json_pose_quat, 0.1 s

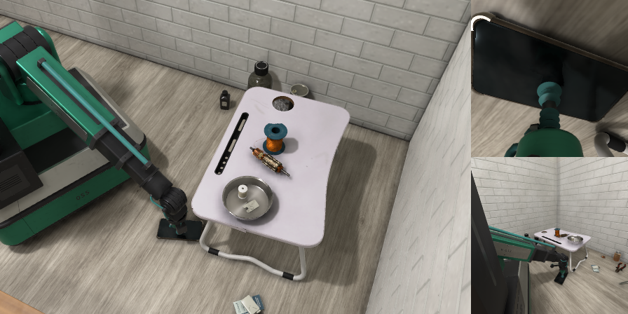R 194 -513 13, 0 0 -100, 98 -18 0, 0. Camera -116 -1179 1311, 40 48 -78, 77 -64 0
{"arm": {"position": [0.194, -0.513, 0.013], "rotation": [0.001, -0.767, -0.642, -0.001], "gripper": 0.000}}

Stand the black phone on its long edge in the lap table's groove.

{"arm": {"position": [0.194, -0.511, 0.035]}}
